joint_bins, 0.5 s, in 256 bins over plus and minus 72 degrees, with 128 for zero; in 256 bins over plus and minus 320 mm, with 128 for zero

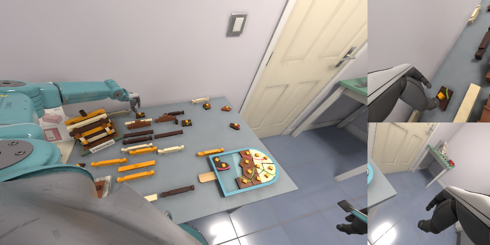R joints 106 71 -124 134 36 -78 109, 420 -340 94, 0 0 -100, 84 -55 0, 18, tips 16 24 125, 15 70 125, 7 44 74. L joints 72 83 -88 82 65 -35 40, 487 597 63, 0 0 -100, -91 -41 0, 19, tips 15 -23 125, 15 -70 126, 6 -44 74. Torso joints 295. Base. Head 32 46. Camera 141 43 551, 59 37 -72, 53 -85 0

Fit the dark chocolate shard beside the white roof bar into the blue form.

128 128 128 128 128 128 128 47 128 128 128 128 128 128 128 128 128 122 122 126 125 114 131 149 4 128 124 128 128 132 128 128 128 128 128 128 128 128 128 128
